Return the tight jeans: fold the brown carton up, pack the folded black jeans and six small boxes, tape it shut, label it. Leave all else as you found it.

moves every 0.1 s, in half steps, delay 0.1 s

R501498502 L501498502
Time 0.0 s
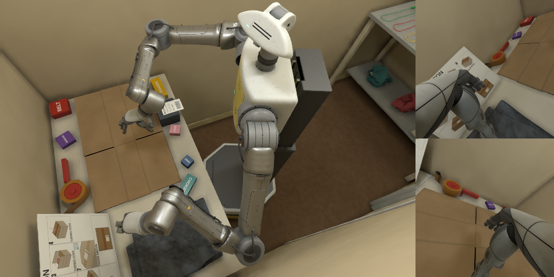C561 R422737392500600500400500504103t509490633i525612635m507613635r489613631e449674478 L442730288500600500600500496104t509510633i525388635m506387635r489387631e537729271

B500497505
B499488517
B498476534
B497465549
B497457560
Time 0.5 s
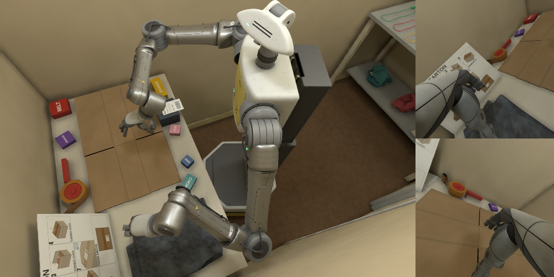C561 R424738389500600500400500497103t509490633i525612635m507613635r489613631e446674477 L451730286500600501600500503104t509510633i525388635m506387635r489387631e544729275

B497452566
B497451569
L500500500 B497454565
B498459558
B498467546
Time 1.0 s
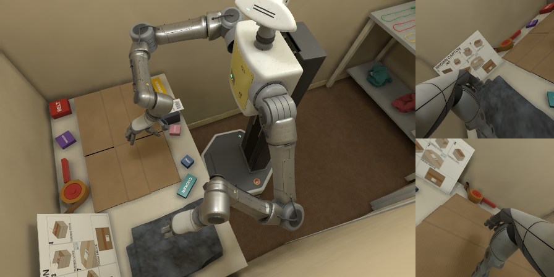C561 R433737381500600500404500473103t509490633i525612635m507613635r489613631e434674472 L484729288500600500596500527104t509510633i525388635m506387635r489387631e577729298

B498478532
B499490515
hold
hold
hold
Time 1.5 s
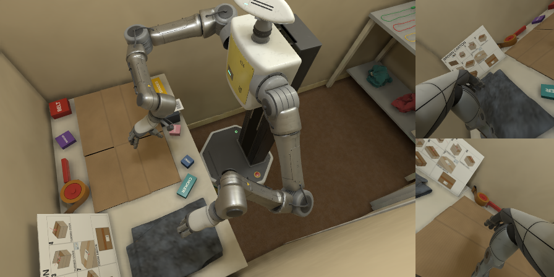C561 R436737379500600500406500466103t509490633i525612635m507613635r489613631e429674468 L494730290500600500594500534104t509510633i525388635m506387635r489387631e588729310

hold
hold
hold
hold
hold
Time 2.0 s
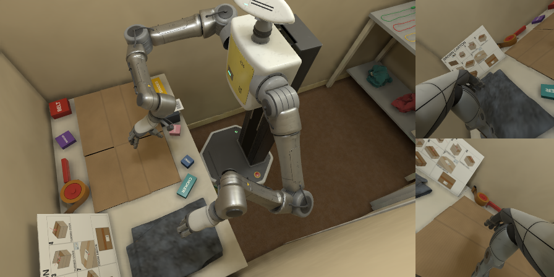C561 R436737379500600500406500466103t509490633i525612635m507613635r489613631e429674468 L494730290500600500594500534104t509510633i525388635m506387635r489387631e588729310

R503498503
hold
R500488503e502492499 L501488504e497490500
R500474503e500476497 L501472502e497474500
R501458502e500462497 L501456502e496460498
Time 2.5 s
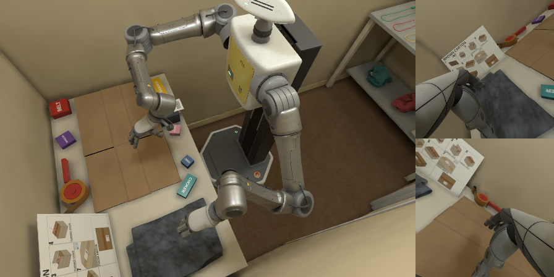C561 R436736379500600500406500466103t509490633i525612635m507613635r489613631e429673468 L493728290500600500594500534104t509510633i525388635m506387635r489387631e588729310

R503452503e500456497 L503450503e496456498
R503452503e500456497 L503454503e496456498
R500464503e502466499 L503464503e498462501
R501480502 L500480503e498480501
R501494502
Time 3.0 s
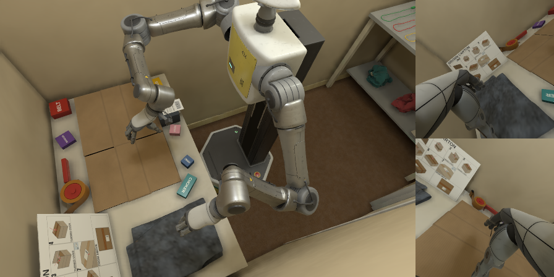C561 R436725379500600500406500466103t509490633i525612635m507613635r489613631e429662468 L494717290500600500594500534104t509510633i525388635m506387635r489387631e588718310

hold
hold
L503496503
hold
R503498503499500498500
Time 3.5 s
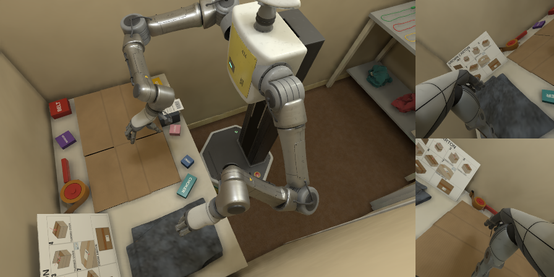C561 R436725379500600500406500466103t509490633i525612635m507613635r489613631e429662468 L493717290500600500594500534104t509510633i525388635m506387635r489387631e588717310

R507502502496504495500
R513506497491508489500e499512506
R521508494485512481500e501518507
R526510491480516472500e500522513
R532510489475522466500e500526518
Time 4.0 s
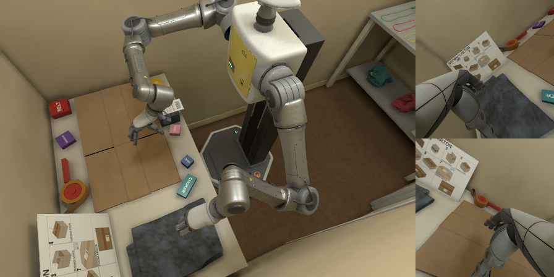C561 R440727377511599492404508472103t509490633i525612635m507613635r489613631e429664469 L493717290500600500594500534104t509510633i525388635m506387635r489387631e588717310

R537508485472528459500e502534519
R542504482468534451500e503542526
R545500479466542442500e504548530
R544492477464548434500e506554536
R535482477462556425500e508556542
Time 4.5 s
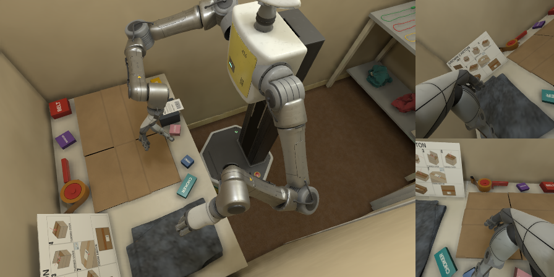C561 R452728370543580457411545495103t509490633i525612635m507613635r489613631e429673476 L494717290500600500594500534104t509510633i525388635m506387635r489387631e588717310

R525472477462564418500e512560547
R512462480464568411500e516564549
R495454484465574403500e520568550
R474450490466580391500e525570557
R450448499467582383500e531570557
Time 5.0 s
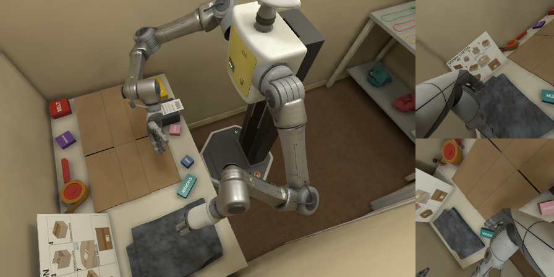C561 R454716362540519410476597510103t509490633i525612635m507613635r489613631e432689487 L494717290500600500594500534104t509510633i525388635m506387635r489387631e588717310

R425448512467582377500e538572559
R399454525465584371500e544574560
R376464541460586365500e549574558
R353474557450586363500e557576554
R336486577440588369500e564576544
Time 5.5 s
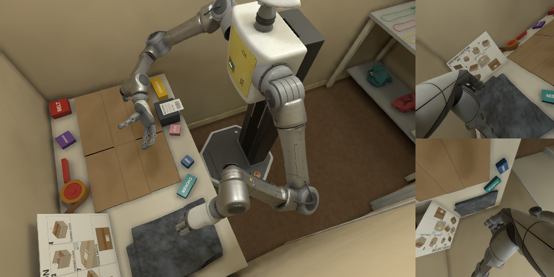C561 R425703367459487410572555459103t509490633i525612635m506613635r489613631e442706503 L494717290500600500594500534104t509510633i525388635m506387635r489387631e588717310

R334498594432588385500e567576528
R342506607426586403500e567574515
R358514620424584422500e565570501
R375524635424582438500e565566491
R396534651424582451500e564560487
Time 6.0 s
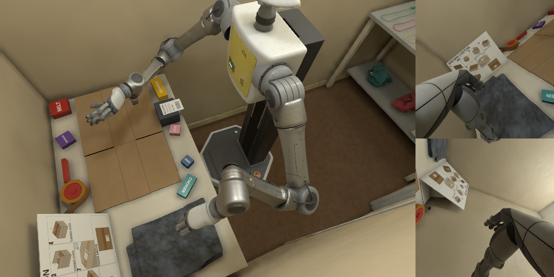C561 R381706396407516467522452415103t509490633i525612635m506613635r489613631e456722511 L494717290500600500594500534104t509510633i525388635m506387635r489387631e588717310

R421546662424582461500e561554484
R442558673425584468500e557548482
R466566680429584476500e555542481
R488570682433582485500e552538481
R509570679438584491500e547532475
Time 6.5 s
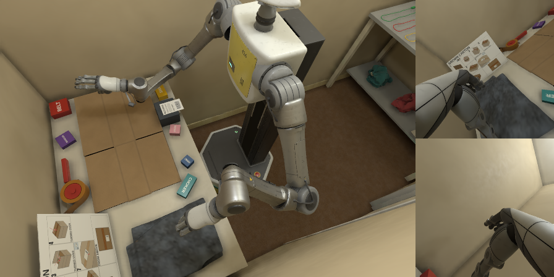C561 R364721442411543516454414475103t509490633i525612635m506613635r489613631e472735509 L493717290500600500594500534104t509510633i525388635m506387635r489387631e588717310

R522566673442586493500e538526467
R529562659447586489500e523518455
R531558637450584479500e504510438
R526554602448576465500e483498419
R514544553448556452500
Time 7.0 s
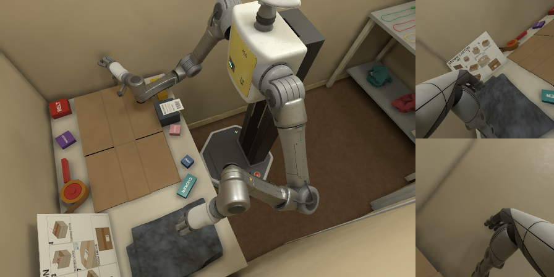C561 R371740485443570543455430555103t509490633i525612635m506613635r489613631e481741502 L494717290500600500594500534104t509510633i525388635m506387635r489387631e588717310

R506536508450534445500
R501530479451516447500r498507499
R499522457454502453500m499503500r498506499
R503510443458492462500m500501500r499501500
R506504441465488469500r500499500e475470441
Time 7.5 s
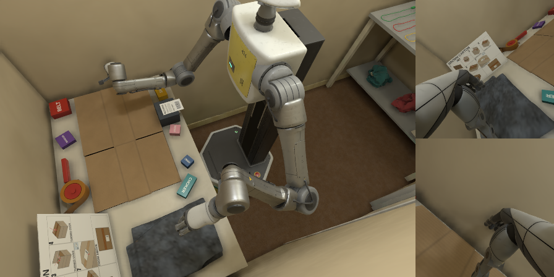C561 R374750481490599513449484584103t509490633i525612635m506613635r488615631e471736481 L493717290500600500594500534104t509510633i525388635m506387635r489387631e588717310

R507500445470488476500
R505498455475490482500
R503496469481492487500
R503498485491494492500
R502498496
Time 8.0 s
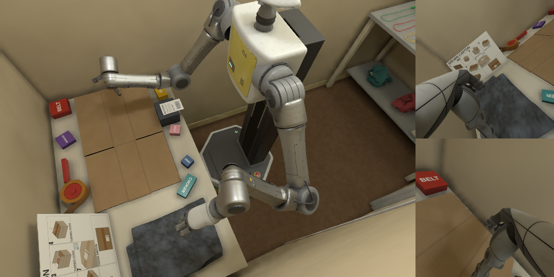C561 R376750467508599490440513579103t509490633i525612635m507613635r488613631e467730470 L493717290500600500594500534104t509510633i525388635m506387635r489387631e588717310

hold
hold
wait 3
R503498503
R504498505
hold
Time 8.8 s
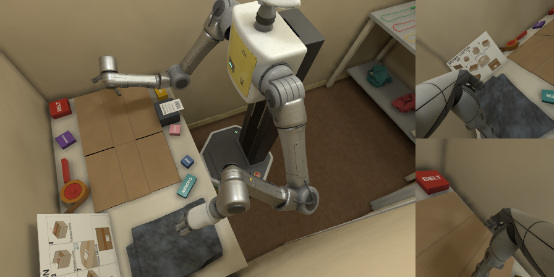C561 R376750467509599490440514579103t509490633i525612635m507613635r488613631e467729469 L493717290500600500594500534104t509510633i525388635m506387635r489387631e588717310

hold
hold
Rt500502501i500502499
Rt504526505i501510496m500508499r500503499
Rt510565501i502527486m499519496r498513496
Rt517594481i503533479m499536488r496522491
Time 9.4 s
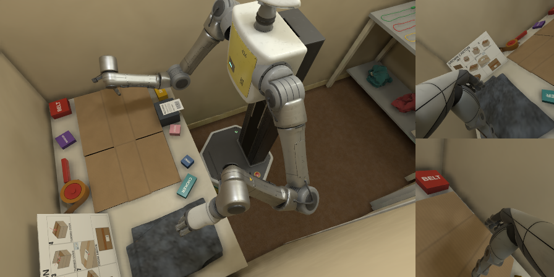C561 R376750467509599490440514579098t511504637i525619632m507618635r488615631e467730469 L493717290500600500594500534104t509510633i525388635m506387635r489387631e588717310

Rt517585467i503529476m498542478r494531483
Ri502516485r495529480
Ri501507492m499514488
Rt502509491m500501498r499503497
Rt500501498i501497502m500479515r500488509
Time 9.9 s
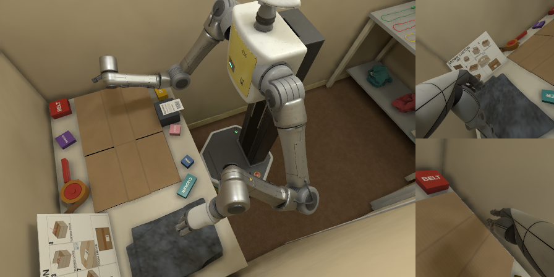C561 R376750467509599490440514579040t529600606i528649611m505663613r482654608e467730469 L493717290500600500594500534104t509510633i525388635m506387635r489387631e588717310

Rt500496498i503488510m500418520r502450522
Rt498486502i503476516m501386480r506403499
Rt498487499i503481512m501409442r507403450
Rt498487502i501488506r505442434
Rt499494498i500496501
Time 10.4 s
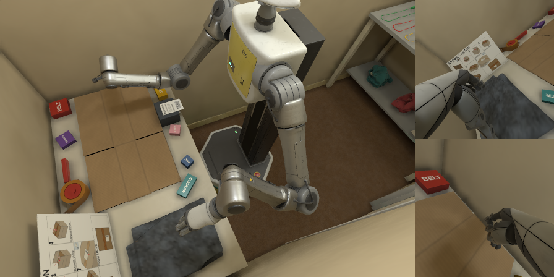C561 R376750467509599489440514579000t528590604i531622631m506543587r489542592e467730469 L493717290500600500594500534104t509510633i525388635m506387635r489387631e588717310

Rt500498498i500498500
Rt500499499i499495501r500501496
Rt500500499i500502498m501500497 L495510517500506500500t500497501i500503501m500503500r500503500
Rt500499500i501504497 L485534545500520500500t501494501i500507501m500507500r500507500
Rt500500499i501506496 L479552566500532500500t501491500i500509500m500510500r500510500
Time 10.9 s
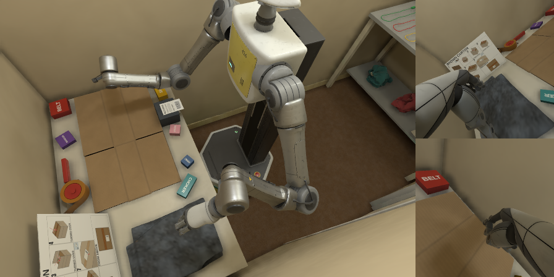C561 R376750467509599490440514579000t527585603i530613635m506542575r489541563e467730469 L493719292500600500595500531103t509509634i525389635m506389635r489388631e588717310

Ri501505497 L475560574500536500500t502490500i500510500m500511500r500510500
L474560575500538500500t502491499i500509499m500510500r500510500
L475560574500536503500t502491500i500509500m500505500r500505500
Rm500500497 L475560574501536502500t501495500i500504500m500505500r500505500e489528524
L475560574501536502500t500499500m500501500r500505500e483528524
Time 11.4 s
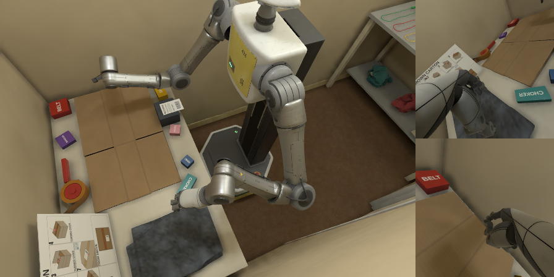C561 R376750467509599490440514579000t527585602i531619631m506542574r489541563e467730469 L486736311500600500600500498073t511493634i525405635m506403635r489402631e589723316

L472560574501536502500t500492500i500504500m500503500r500504500
L474562575501536502500t500499500i500501500m500501500r500501500
Rm500500497 L475560574500536500500t500496500i500501500m500502500r500501500
L475560574500536500500t500502500m500502500
L480548560501530502500
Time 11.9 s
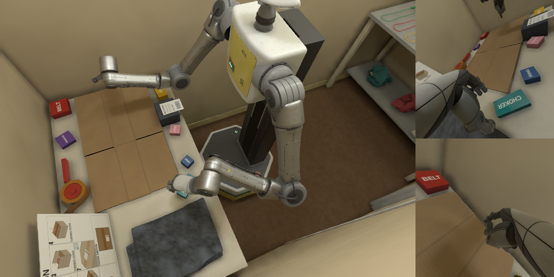C561 R376750467509599490440514579000t527585602i531619631m505543573r489541563e467730469 L478753331501600500594499465067t512489634i525407636m506406635r489406631e584729321

Rm501500497 L490524532501516502500
hold
hold
Rm500500498
hold
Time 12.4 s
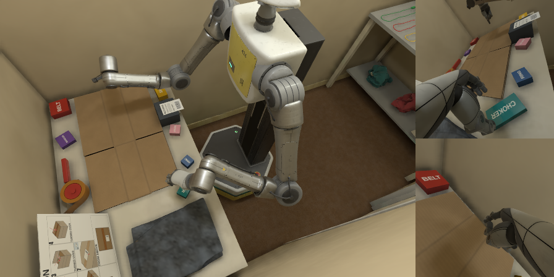C561 R376750467509599490440514579000t527585602i531619631m506543571r489541563e467730469 L476757336500600500589500455067t512490634i525407636m506407635r489407631e581730322

hold
L501496504
hold
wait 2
L503526503e503512516
L504554502e509518526
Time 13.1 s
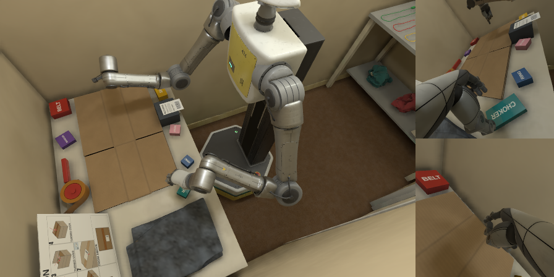C561 R376750467509599489440514579000t527585602i531619631m506543571r489541563e467730469 L476758337500600500589500455067t512490634i525407636m506407635r489407631e581730322

L504560502
L503550503
L501544504
L501540502
L503524500
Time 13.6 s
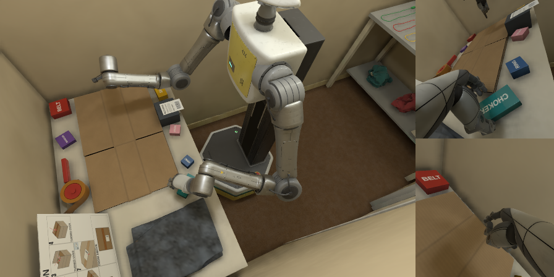C561 R376750467509599489440514579000t527585602i531619631m506543571r489541563e467730469 L476772337500600501589500455067t512490634i525407636m506407635r489407631e583734328

hold
L503502503
hold
Lt500498500i500501500m500502500r500502500
Lt501495500i500505500m500505500r500505500
Lm500505500r500505500
Lt501495500m500505500r500505500
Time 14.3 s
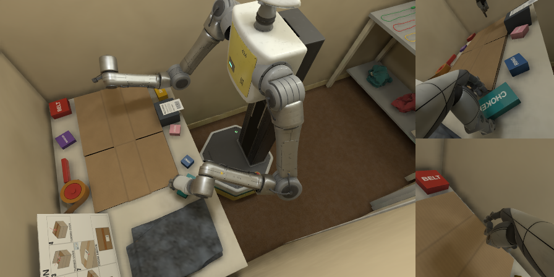C561 R376750467509599489440514579000t527585602i531619631m506543571r489541563e467730469 L476774337499600501589501455064t512489634i524408635m506409635r489409631e584735329

Lt501496500i500505500m500505500r500505500
Lt501496500m500505500r500505500
Lt501496500m500505500r500505500
Li500505500m500505500r500505500
Lt500501500i500505500m500505500r500505500
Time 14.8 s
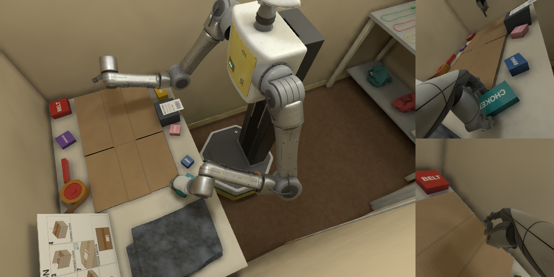C561 R376750467509599489440514579000t527585602i531619631m506543571r489541563e467730469 L476775337500600500589500455052t513482634i524412635m506417635r489417631e584735329

Li500505500m500499500r500499500
Li500505500m500499500
Li500505500r500498500
Li500505500
Lt500499500i501500500m500501500
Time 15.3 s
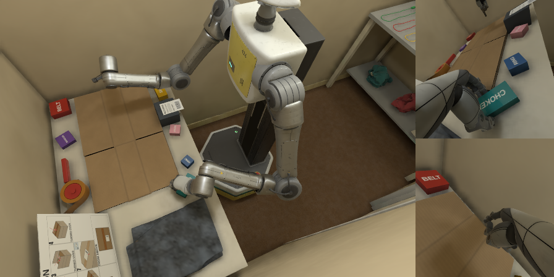C561 R376750467509599489440514579000t527585602i531619631m506543571r489541563e467730469 L476775337500600500589500455049t513484634i524419635m506418636r489417631e584735329

Lt501492499i500502499m500503499r500501500
Lt501485499i500506499m500504499r500502500
Lt501481497i499509498m500505498r500503500
Lt501483498i499510499m500505499
L501498502t501483497i499511498m500507498r500503499
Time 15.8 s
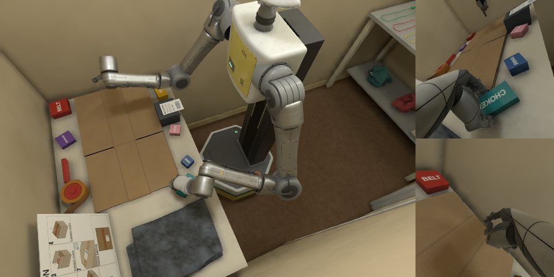C561 R376750467509599489440514579000t527585602i531619631m506543571r489541563e467730469 L476775337500600500589500455045t513481634i525420635m506419635r489418632e584735329

Lt501483497m500507499r500503499
Lt501483497
L501494502t501483497
L501472502t501483497
L505450503498496501500t501482497
L516454507500482500500t501482497
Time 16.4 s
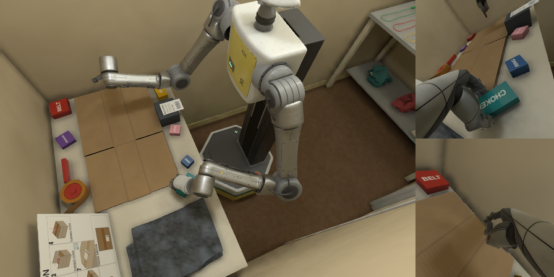C561 R376750467509599490440514579000t527585602i531619631m506543571r489541563e467730469 L476771337500600500590500455044t513481634i525421635m506420635r489419631e584734328

L526472510500470500500t501482497e523520538
L531486513500466500500t501482497r500502500
L531494513500464500500t501482497
L531498513500462500500t501482497
L533500512499464498500t501482497
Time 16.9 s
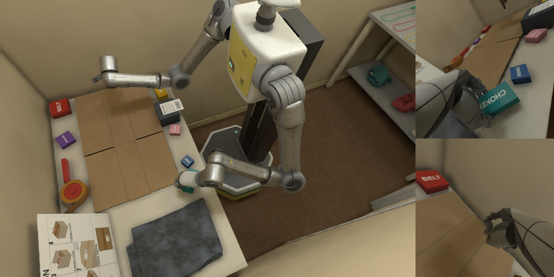C561 R376750467509599489440514579000t527585602i531619631m506543571r489541563e467730469 L483766339500600501598501483044t513481634i525421635m506420635r489419631e591738337

L533500512499464498500t501482497
L530498512498464501500t501482497
L530504512498464501500t501482497
L530510512499466498500t501482497
L520520509499476498500t500482497
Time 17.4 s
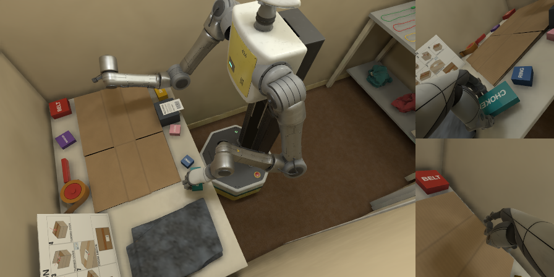C561 R376750467509599489440514579000t527585602i531619631m506543571r489541563e467730469 L492766342499600500599501516044t513481634i525421635m506420635r489419631e598744355

L511528507499488498500t500482497
L505534503t500482497
L503532500500500500500t500482496
R501498502 L501520502t500482496
Lt500482497
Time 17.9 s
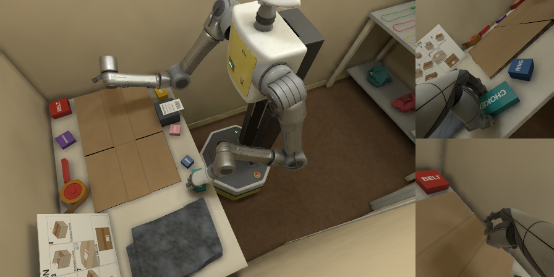C561 R376750467509599489440514579000t527585602i531619631m506543571r489541563e467730469 L494774342500600500597500524044t513481634i525421635m506420635r489419631e601745365

Lt500482497
Lt500482497
Lt500487498i499508499m500504499
Lt500495500i500503500m500501500r500501500
Lt500501500i500499500m500499500r500499500
hold
Li500499500m500499500r500498500
Lt500500499i500499500m500499500
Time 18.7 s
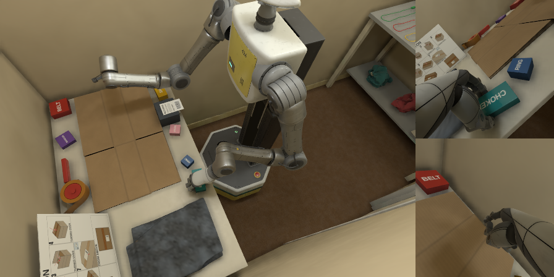C561 R376750467509599489440514579000t527585602i531619631m506543571r489541563e467729469 L494774343500600500597500524048t513484634i525419635m506419636r489418631e601745365

Lt500502500i500497500m500497500r500497500
Lt499506500i500492500m500493500r500493500
Lt499509500i500490500m500490500r500491500
Lt499507500i500491500m500491500r500491500
hold
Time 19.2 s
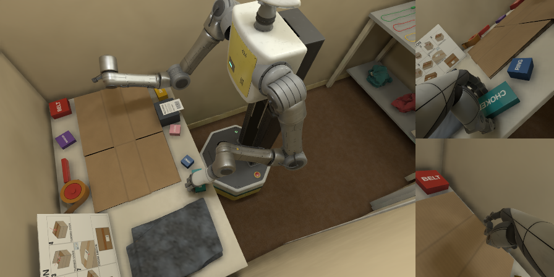C561 R376750467509599489440514579000t527585602i531619631m506543571r489541563e467729469 L494774343500600500597500524064t512490634i525410636m506410636r489410631e601745365

Lt500501500
Li500499500
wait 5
L501494502
L501476502
L500456500
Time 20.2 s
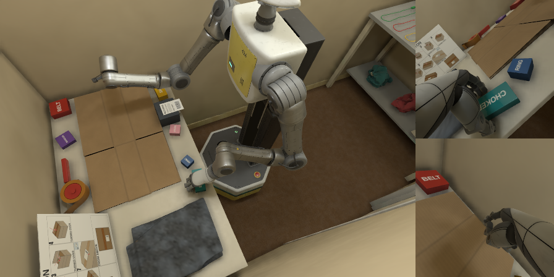C561 R376750467509599489440514579000t527585602i531619631m506543571r489541563e467729469 L494774343500600500597500524070t512492634i525407636m506406636r489406631e601745365

L490442498498498501500
L474440493497494500500
L442456485497488497500
L411474477495482497500
L396482474492480496500
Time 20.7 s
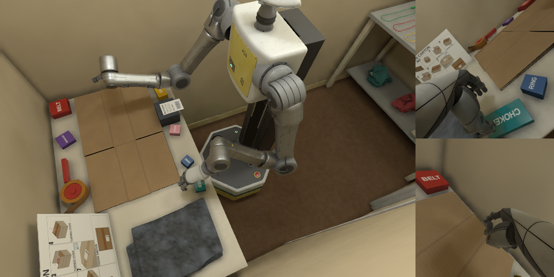C561 R376750467509599489440514579000t527585602i531619631m506543571r489541563e467729469 L485761340501600498595500530070t512492634i525407636m506406636r489406631e589747360

L395484475492480496500
L397482475493480498500
L397482475493480498500
L397484475492480499500
L396486474492480499500e390474481
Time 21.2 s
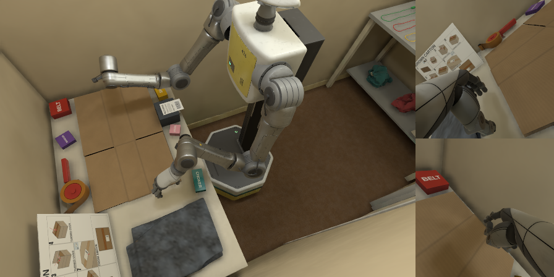C561 R376750467509599489440514579000t527585602i531619631m506543571r489541563e467730469 L457757332505600493588498548070t512492634i525407636m506406636r489406631e555749356

L396486474492480499500e394464465
L405484474492482499500e402460469
L442488485494488499500e439474485
L481494495
hold
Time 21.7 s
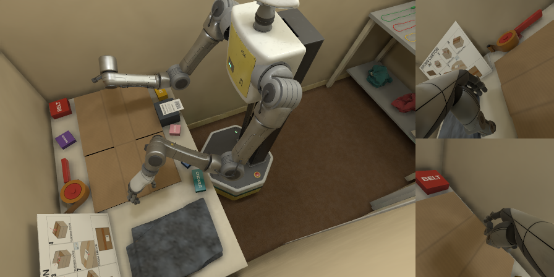C561 R376750467509599489440514579000t527585602i531619631m506543571r489541563e467730469 L435754327509599489580499561070t512492634i525407636m506406636r489406631e530741351

hold
hold
hold
hold
L503502500
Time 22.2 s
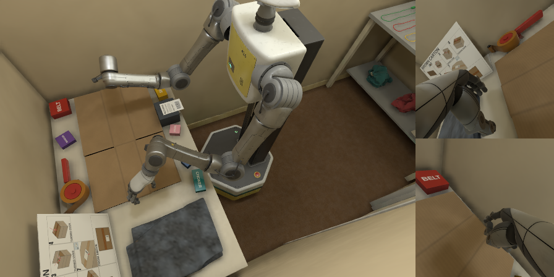C561 R376750467509599489440514579000t527585602i531619631m506543571r489541563e467730469 L435754326508599489580500560070t512492634i525407636m506406636r489406631e530741351

hold
hold
hold
Lt501496501i500496500m500499500
Lt503480502i501483497m500489501r500496500
Lt509449497i502458486m500464498r498482499
